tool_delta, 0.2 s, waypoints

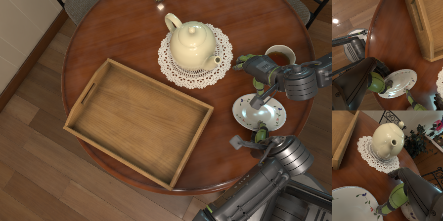R 168 752 316, -4 100 6, -52 -8 85, 96, tips 15 -9 122, 21 106 124, 4 106 125, -13 107 122, -28 104 102. L 178 722 153, 15 59 79, 18 -81 56, 14, tips 15 -33 124, 21 -62 125, 4 -63 125, -12 -63 121, -28 -65 109. Camera 775, -12 95 29, 99 12 0

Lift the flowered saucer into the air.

R500500501499500500500t500501500 L500500500500500500501t500504501i500503500m500504500r500505500l500505500
